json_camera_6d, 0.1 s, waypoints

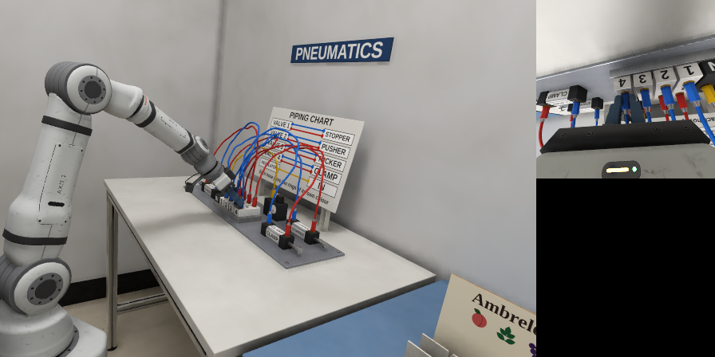R -95 74 1114, 55 70 45, -38 -27 88, 13. Base. Camera 1240, 11 -97 -24
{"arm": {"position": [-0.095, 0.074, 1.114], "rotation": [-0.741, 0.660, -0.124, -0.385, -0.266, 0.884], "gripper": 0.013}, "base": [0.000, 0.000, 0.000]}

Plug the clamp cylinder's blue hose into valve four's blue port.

{"arm": {"position": [-0.095, 0.074, 1.114], "rotation": [-0.742, 0.659, -0.124, -0.385, -0.267, 0.884], "gripper": 0.023}, "base": [-0.001, 0.000, 0.000]}
